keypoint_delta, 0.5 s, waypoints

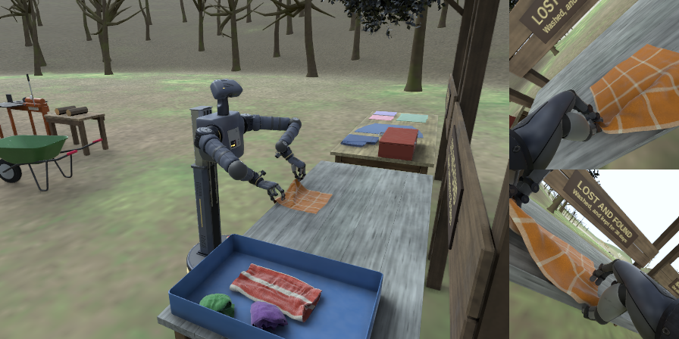R 117 799 1704, 42 85 -31, 69 -53 -50, 47, tips 15 16 124, 23 78 125, 7 77 125, -10 40 66, -21 39 59. L 249 745 1868, 8 100 -4, -88 9 47, 0, tips 14 -38 125, 24 -49 125, 7 -51 126, -10 -43 56, -22 -42 51. Base. Camera 1616, -1 34 94, 100 2 0

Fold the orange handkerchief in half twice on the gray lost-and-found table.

R500491500508497495501499501t500500500m500500500r500500500l500500501 L500500500t507457476i493519490m497519488r500500500l501501500 B500500500
